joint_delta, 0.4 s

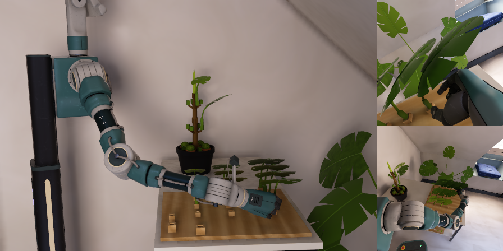R joints 8 41 24 52 99 -45 -4, 544 -561 68, 63 62 -47, 69 -72 -3, 16, tips 15 25 124, 15 69 126, 7 44 74, -10 40 66, -21 39 59. Torso joints 738. Base. Camera -196 -1810 594, 35 92 -19, 93 -36 -2

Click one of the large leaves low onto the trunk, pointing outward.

R523482476497481520507500t500500500i500500500m500500500r500500500l500500500 B500500500
